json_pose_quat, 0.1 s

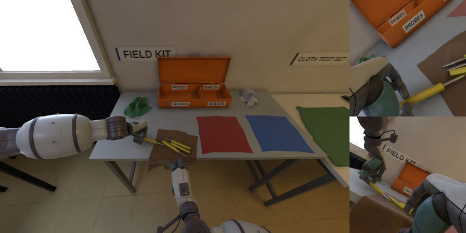R 428 -2 852, 64 14 -76, 76 1 64, 35, tips 21 30 153, 30 85 154, 6 86 155. L 622 186 839, -1 0 -100, -98 22 1, 1, tips 25 -42 133, 27 -70 136, 8 -55 79. Base. Head 0 45. Camera 196 0 1447, 71 0 -71, 0 -100 0
{"right": {"position": [0.428, -0.002, 0.852], "rotation": [0.197, 0.641, 0.684, 0.287], "gripper": 0.035, "thumb": [0.021, 0.030, 0.153], "index": [0.030, 0.085, 0.154], "middle": [0.006, 0.086, 0.155]}, "left": {"position": [0.622, 0.186, 0.839], "rotation": [0.003, 0.624, -0.781, -0.001], "gripper": 0.001, "thumb": [0.025, -0.042, 0.133], "index": [0.027, -0.070, 0.136], "middle": [0.008, -0.055, 0.079]}, "base": [0.000, 0.000, 0.000], "head": [0.001, 0.786]}

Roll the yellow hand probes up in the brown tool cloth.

{"right": {"position": [0.436, -0.005, 0.877], "rotation": [0.166, 0.662, 0.687, 0.249], "gripper": 0.031, "thumb": [0.021, 0.035, 0.153], "middle": [0.006, 0.085, 0.155]}, "left": {"gripper": 0.000, "thumb": [0.025, -0.046, 0.131], "index": [0.028, -0.065, 0.134]}}
